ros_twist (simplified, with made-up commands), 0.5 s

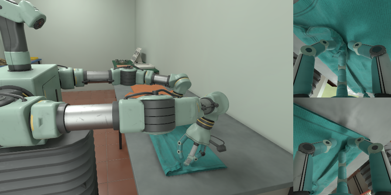R 576 -145 36, -34 1 -94, -94 1 34, 27, tips 0 -21 147, 18 11 147, -18 11 147. L 600 145 37, -28 0 -96, 96 0 -28, 28, tips 0 22 147, 19 -11 147, -19 -11 146. Base. Camera 293 -645 473, 22 92 -32, 97 -23 2

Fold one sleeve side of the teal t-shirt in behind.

right_twist: {linear: {x: 0.024, y: 0.000, z: 0.043}, angular: {x: -0.01, y: -0.26, z: 0.00}}
right_gripper: {position: 0.039}
right_thumb: {thumb_x: 0.000, thumb_y: -0.010, thumb_z: 0.000}
right_index: {index_x: 0.012, index_y: 0.006, index_z: 0.000}
right_middle: {middle_x: -0.009, middle_y: 0.005, middle_z: 0.000}
left_twist: {linear: {x: 0.020, y: 0.001, z: 0.042}, angular: {x: 0.00, y: -0.21, z: 0.00}}
left_gripper: {position: 0.041}
left_thumb: {thumb_x: 0.000, thumb_y: 0.011, thumb_z: 0.000}
left_index: {index_x: 0.010, index_y: -0.007, index_z: 0.000}
left_middle: {middle_x: -0.010, middle_y: -0.005, middle_z: 0.000}
cmd_vel: {linear: {x: 0.000, y: 0.000}, angular: {z: 0.000}}
